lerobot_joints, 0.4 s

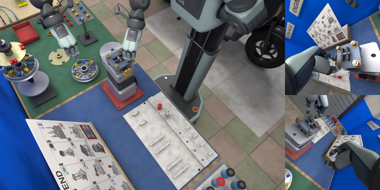R joints 116 12 37 50 2 -68 -85, 613 -81 293, -1 0 -100, 0 100 0, 10, tips 12 23 104, 13 56 105, 6 36 62, -9 34 55. L joints 147 -14 52 109 62 -21 56, 446 28 268, 0 0 -100, -78 -62 0, 11, tips 12 -23 105, 13 -56 105, 6 -37 62, -8 -34 55. Torso joints 824. Base. Camera 723 452 880, -31 -37 -88, -80 59 4
{"right_j1.pos": 116.2, "right_j2.pos": 11.5, "right_j3.pos": 36.9, "right_j4.pos": 50.4, "right_j5.pos": 2.0, "right_j6.pos": -67.8, "right_j7.pos": -84.8, "right_grip.pos": 13, "right_thumb_x.pos": 12.3, "right_thumb_y.pos": 23.0, "right_thumb_z.pos": 104.3, "right_index_x.pos": 13.0, "right_index_y.pos": 55.5, "right_index_z.pos": 105.3, "right_middle_x.pos": 5.6, "right_middle_y.pos": 36.4, "right_middle_z.pos": 62.1, "right_ring_x.pos": -8.5, "right_ring_y.pos": 33.6, "right_ring_z.pos": 55.3, "left_j1.pos": 146.5, "left_j2.pos": -13.9, "left_j3.pos": 52.0, "left_j4.pos": 109.3, "left_j5.pos": 61.6, "left_j6.pos": -20.9, "left_j7.pos": 56.0, "left_grip.pos": 13, "left_thumb_x.pos": 12.5, "left_thumb_y.pos": -23.2, "left_thumb_z.pos": 104.9, "left_index_x.pos": 13.0, "left_index_y.pos": -55.8, "left_index_z.pos": 105.5, "left_middle_x.pos": 5.5, "left_middle_y.pos": -36.8, "left_middle_z.pos": 62.5, "left_ring_x.pos": -8.5, "left_ring_y.pos": -34.1, "left_ring_z.pos": 55.3, "t1.pos": 824.4, "forward.pos": 0.0, "left.pos": 0.0, "turn_left.pos": 0.0}

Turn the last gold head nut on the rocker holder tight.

{"right_j1.pos": 116.4, "right_j2.pos": 11.7, "right_j3.pos": 36.9, "right_j4.pos": 50.7, "right_j5.pos": 2.0, "right_j6.pos": -67.7, "right_j7.pos": -84.8, "right_grip.pos": 12, "right_thumb_x.pos": 12.0, "right_thumb_y.pos": 22.7, "right_thumb_z.pos": 104.5, "right_index_x.pos": 12.9, "right_index_y.pos": 55.4, "right_index_z.pos": 105.2, "right_middle_x.pos": 5.5, "right_middle_y.pos": 36.4, "right_middle_z.pos": 61.5, "right_ring_x.pos": -8.6, "right_ring_y.pos": 33.6, "right_ring_z.pos": 55.4, "left_j1.pos": 144.2, "left_j2.pos": -14.1, "left_j3.pos": 53.0, "left_j4.pos": 108.4, "left_j5.pos": 64.6, "left_j6.pos": -20.6, "left_j7.pos": 57.5, "left_grip.pos": 13, "left_thumb_x.pos": 12.7, "left_thumb_y.pos": -23.5, "left_thumb_z.pos": 104.4, "left_index_x.pos": 12.8, "left_index_y.pos": -55.6, "left_index_z.pos": 104.8, "left_middle_x.pos": 5.5, "left_middle_y.pos": -36.9, "left_middle_z.pos": 62.5, "left_ring_x.pos": -8.5, "left_ring_y.pos": -34.3, "left_ring_z.pos": 54.9, "t1.pos": 824.3, "forward.pos": 0.0, "left.pos": 0.0, "turn_left.pos": 0.0}
